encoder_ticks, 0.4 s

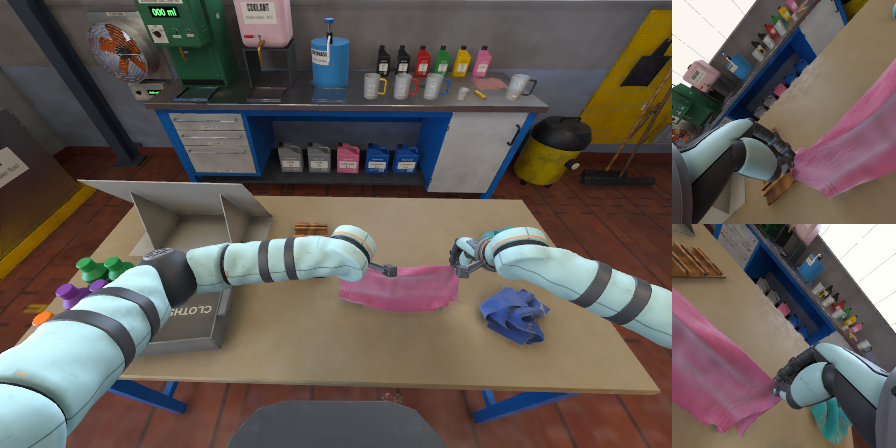R joints 26 68 -39 122 59 -78 80, 431 -285 996, 0 0 -100, 100 0 0, 0, tips 12 38 102, 18 45 104, 4 46 105. L joints 60 20 -68 102 63 -116 123, 432 -32 998, 0 0 -100, -100 -1 0, 0, tips 13 -42 102, 19 -47 105, 4 -39 101. Torso joints 371. Base. Head 0 45. Camera 85 -2 1504, 69 0 -72, 0 -100 0
2346,2824,1604,3437,2716,1156,2962,0,12,38,102,18,45,104,4,46,105,2731,2271,1274,3211,2767,732,3451,0,13,-42,102,19,-47,105,4,-39,101,371,0,0,2048,2049,2560

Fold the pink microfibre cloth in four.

2431,2793,1601,3356,2783,1131,2922,0,17,67,84,16,23,92,4,35,99,2773,2272,1311,3132,2777,796,3354,0,18,-69,83,16,-24,92,4,-35,99,371,0,0,2048,2049,2560
